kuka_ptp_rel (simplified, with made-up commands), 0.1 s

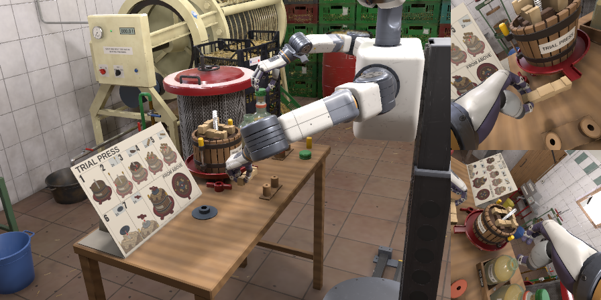R joints 90 74 -81 131 -116 52 -154, 508 -214 1087, 34 0 -94, 76 59 28, 32, tips 15 23 125, 24 70 125, 7 70 125, -10 40 66, -22 39 59. L joints 79 48 -111 118 24 -49 97, 502 107 844, 2 -25 -97, -99 13 -5, 19, tips 15 -29 124, 24 -63 125, 6 -63 125, -10 -41 57, -21 -40 52. Torso joints 699. Base. Camera 25 1417 1530, 35 -86 -38, -93 -35 -7

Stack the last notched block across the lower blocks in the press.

R: PTP_REL {A1 -0.01, A2 0.03, A3 -0.01, A4 -0.07, A5 0.07, A6 -0.07, A7 -0.09}
R: GRIP(32.5)
L: PTP_REL {A1 3.75, A2 -0.43, A3 -0.12, A4 0.60, A5 4.18, A6 -0.70, A7 -1.04}
L: GRIP(4.4)
L: SET_ring({ring_x -0.9, ring_y -0.8, ring_z -0.7})
